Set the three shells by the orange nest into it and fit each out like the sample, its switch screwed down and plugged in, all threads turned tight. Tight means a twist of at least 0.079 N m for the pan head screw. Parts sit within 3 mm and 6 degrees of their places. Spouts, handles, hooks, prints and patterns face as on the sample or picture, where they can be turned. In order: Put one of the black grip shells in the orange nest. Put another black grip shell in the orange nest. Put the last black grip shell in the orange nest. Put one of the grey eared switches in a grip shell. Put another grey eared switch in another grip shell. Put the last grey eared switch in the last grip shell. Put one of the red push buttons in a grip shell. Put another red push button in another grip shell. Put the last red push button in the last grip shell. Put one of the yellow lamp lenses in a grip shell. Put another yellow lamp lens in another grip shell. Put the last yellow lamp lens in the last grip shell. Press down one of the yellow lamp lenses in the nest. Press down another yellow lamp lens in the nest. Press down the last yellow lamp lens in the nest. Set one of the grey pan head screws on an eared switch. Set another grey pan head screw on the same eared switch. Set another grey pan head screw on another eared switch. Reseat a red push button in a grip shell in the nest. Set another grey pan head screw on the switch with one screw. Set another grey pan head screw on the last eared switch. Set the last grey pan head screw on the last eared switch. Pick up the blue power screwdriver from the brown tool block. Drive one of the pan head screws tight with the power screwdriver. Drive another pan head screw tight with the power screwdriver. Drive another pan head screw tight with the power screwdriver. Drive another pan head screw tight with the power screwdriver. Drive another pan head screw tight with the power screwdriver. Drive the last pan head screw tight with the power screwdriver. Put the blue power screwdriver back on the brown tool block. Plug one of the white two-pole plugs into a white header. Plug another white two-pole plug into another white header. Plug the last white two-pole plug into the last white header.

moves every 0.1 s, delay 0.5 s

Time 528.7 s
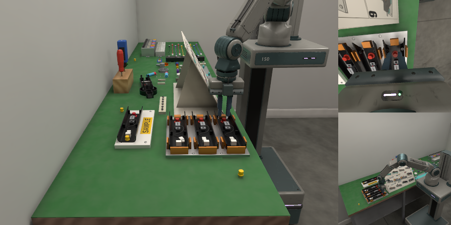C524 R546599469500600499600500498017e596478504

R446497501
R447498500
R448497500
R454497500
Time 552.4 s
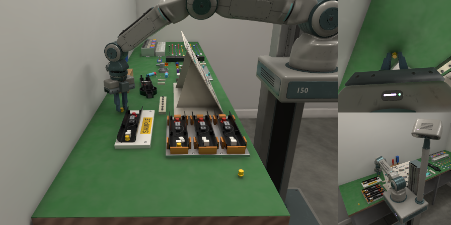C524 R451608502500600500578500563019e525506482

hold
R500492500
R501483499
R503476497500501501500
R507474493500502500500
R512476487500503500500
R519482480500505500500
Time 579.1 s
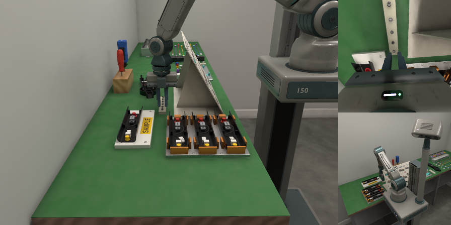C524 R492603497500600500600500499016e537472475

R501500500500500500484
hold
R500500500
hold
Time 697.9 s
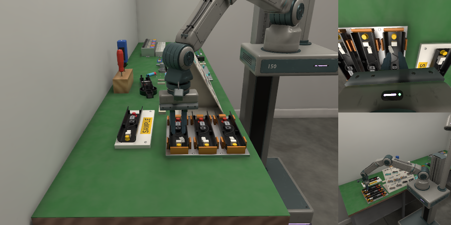C524 R506599436500600500400500495019e557492489

R504507499
R502507500
R500507501
R499505502
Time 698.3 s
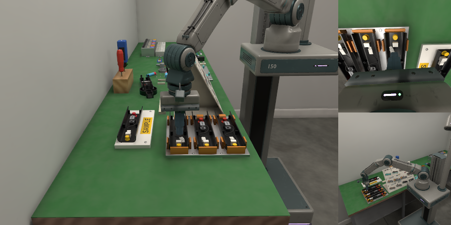C524 R507600436500600500400500495000e557492488

R498503503
R497502503
R495502502
R493502502
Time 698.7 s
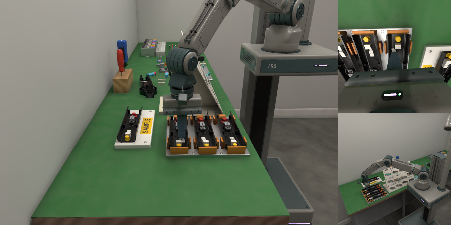C524 R508603435500600499400500495000e557493488

hold
hold
hold
R499498501
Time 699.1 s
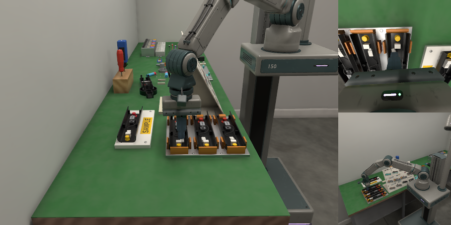C524 R508603436500600499400500495000e557493488

R499494501501500500520
R499489499
R500488498
R501491497
R501495498
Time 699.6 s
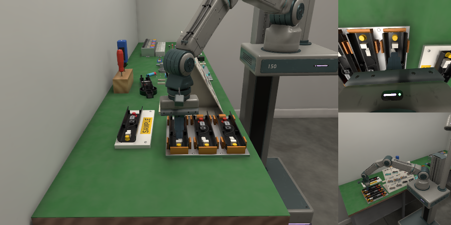C524 R506603436500600499400500495000e556494489

hold
R500499499
hold
hold
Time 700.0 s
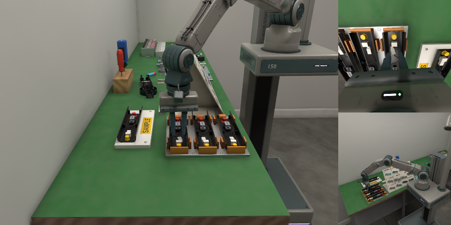C524 R506600436500600500400500495020e556493489

hold
hold
R500500501
hold
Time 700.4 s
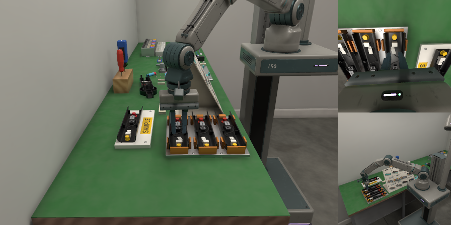C524 R506599436500600500400500495020e557492489

hold
R500500500
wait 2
R500501501500498500500
R500502501500495500500
R500504501500490500500
R501506500500487500500
R501509500500489500500
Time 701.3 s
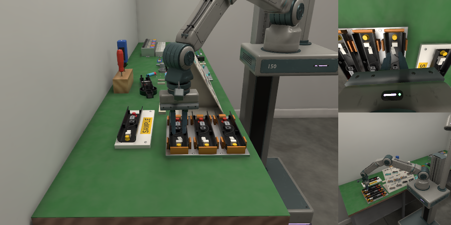C524 R506599436500600500400500495020e557492489

R501511500500493500500
R500511500
R500509500
R500506500
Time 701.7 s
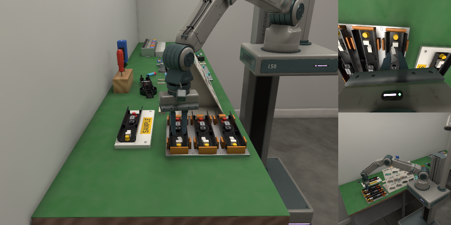C524 R506600436500600500401500485020e556492489

R500502501500499500500
hold
R500500500500500500480
hold
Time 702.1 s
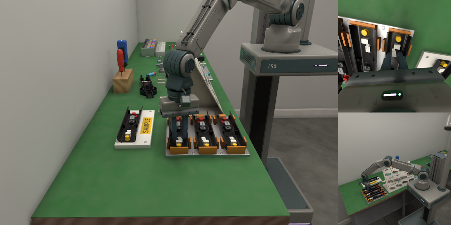C524 R506604436500600500403500476020e555495489

hold
R501500500
hold
R500500500500502500500
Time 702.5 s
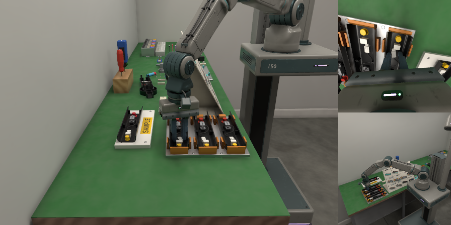C524 R506605436500600500403500475020e555496489

R499500500500505500500
R499499500500509500500
R499499500500512500500
R499499500500513500500
R499499500500512500500
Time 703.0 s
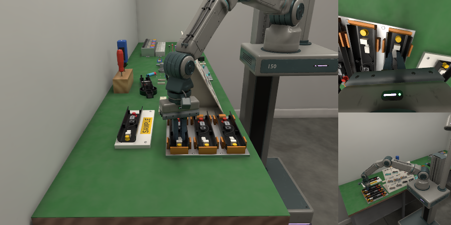C524 R506605436500600500403500476011e555496489

R499499500500509501500
R499500500500506501500
hold
hold
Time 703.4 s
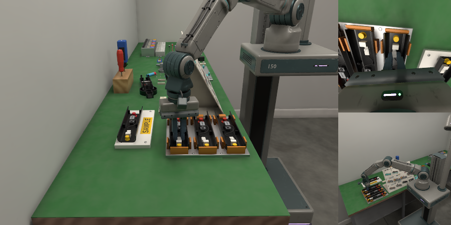C524 R506605436500600500401500487011e555496488

hold
R501500500501500499500
R501500498
R501500495
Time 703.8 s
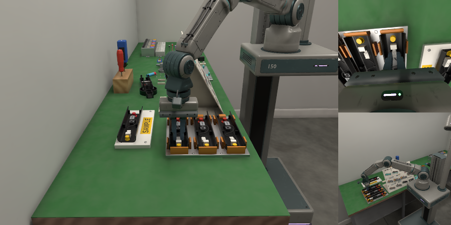C524 R506605436499600500400499501011e556496488

R500500493
R500500492
R500500490
R501500490
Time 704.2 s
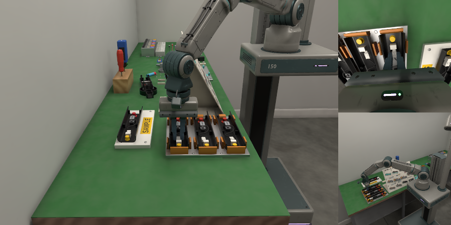C524 R506605436500600501400500501011e556496488

hold
hold
R500500495
R501500498
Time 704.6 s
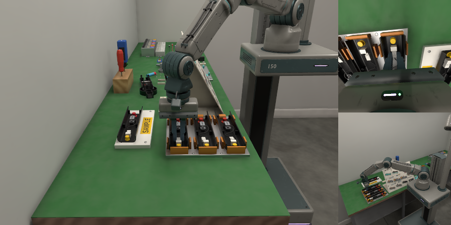C524 R506605434501600502400501502011e556499487

R501500500
R501500502
R501500502
R500500502
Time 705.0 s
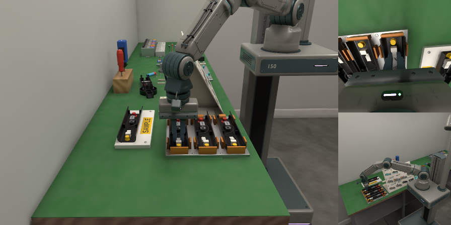C524 R506605434501600502400501502011e557500486

R499500502
hold
R500500501500500500510
R500500501500500500506
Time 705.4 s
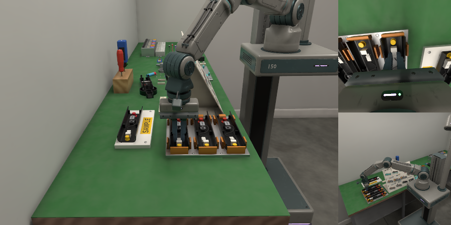C524 R506605434500600501400500501011e557498486

hold
R500497500
R500494500
R500489500
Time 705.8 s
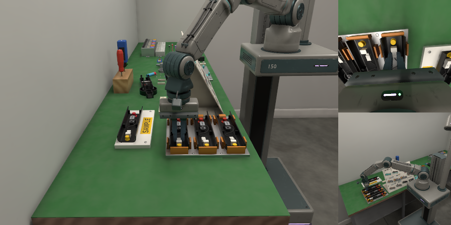C524 R506605434500600501400500501015e556498487

R502485500
R509483500
R519485501500498500503
R534491501500496500500
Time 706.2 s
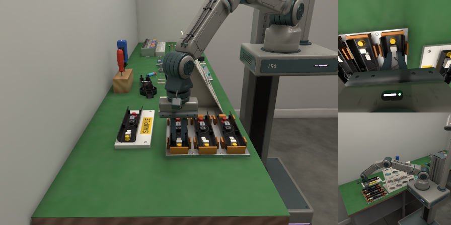C524 R506604435500600501400500501017e556497487

R543498502500495500500
R540503502499496500500
R530506502499497500500
R515505502
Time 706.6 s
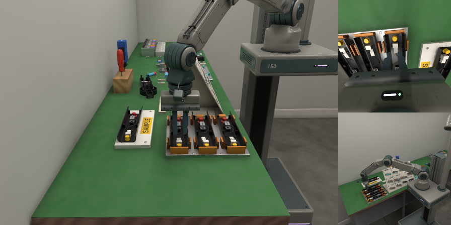C524 R508598435500600501400500501017e558492488

R505502501
hold
hold
R497504500501503500500
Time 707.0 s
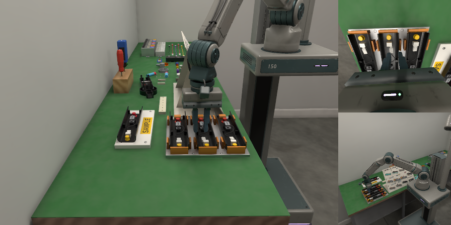C524 R524598435500600499400500495020e564482487

R496509499501506500500
R497512499
R499512500500502500500
R499510500
R500508500
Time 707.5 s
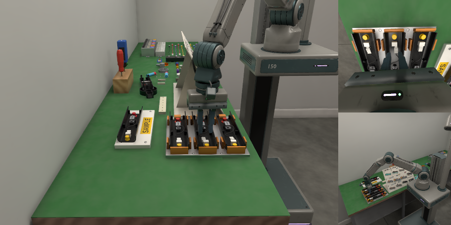C524 R526598435500600499400500494020e566480486

R500505499
R500503500
R499501500
R499501500500500500480
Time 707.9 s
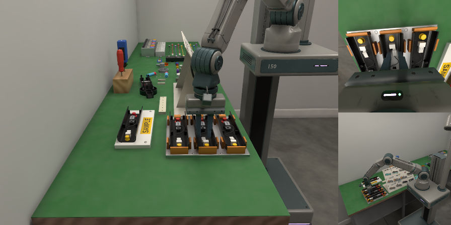C524 R525603435500600500400500500020e565484485

hold
hold
hold
hold
